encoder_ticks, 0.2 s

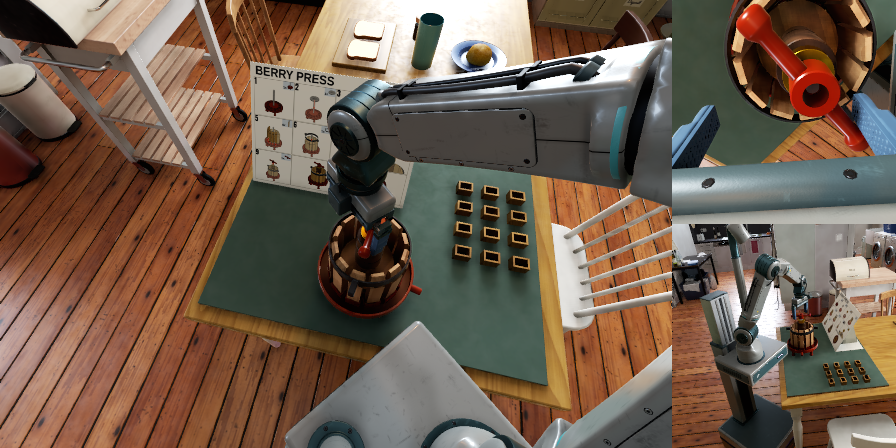R joints -22 22 65 116 -24 57 -75, 159 398 278, 0 -1 -100, -10 -99 1, 110. Torso joints 520. Base. Head 52 61. Camera -37 201 763, 30 39 -87, 79 -61 0
1801,2302,2790,3370,1774,2695,1193,110,520,0,0,2048,2642,2740

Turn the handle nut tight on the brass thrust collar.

1696,2365,2755,3296,1732,2735,1227,110,520,0,0,2048,2642,2740
